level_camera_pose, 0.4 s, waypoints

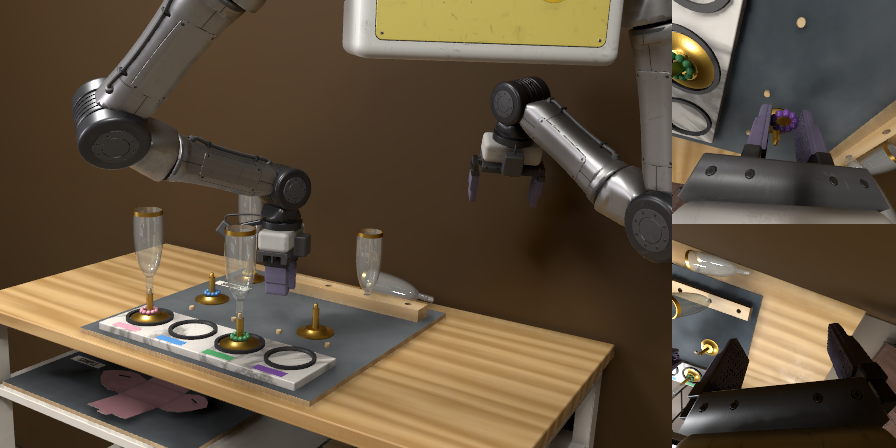R 301 264 1365, -3 96 29, 100 5 -6, 94. L -81 430 1322, 0 100 0, 27 0 96, 30. Base. Camera 1379, 1 23 97, 100 -3 0
R575566591497596529600505494094 L480607581500600500527500596030 B500500500

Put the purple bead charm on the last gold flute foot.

L495607576500600500545500589025
